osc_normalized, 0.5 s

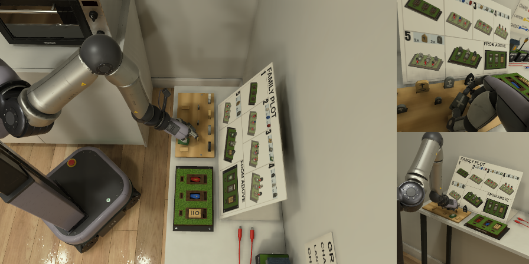R 426 -395 42, 57 0 -82, -4 -100 -3, 21, tips 14 16 91, 14 62 92, 6 37 56, -8 35 49. Base. Camera 65 -764 1065, 32 30 -90, 68 -74 0

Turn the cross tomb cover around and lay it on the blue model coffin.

[-0.156, -0.177, 0.010, 0.012, -0.022, -0.566, 0.59, 0.000, 0.000, 0.000, 0.000, 0.000, 0.000, 0.000, 0.000, 0.000, 0.000, 0.000, 0.000, 0.000, 0.000, 0.000]
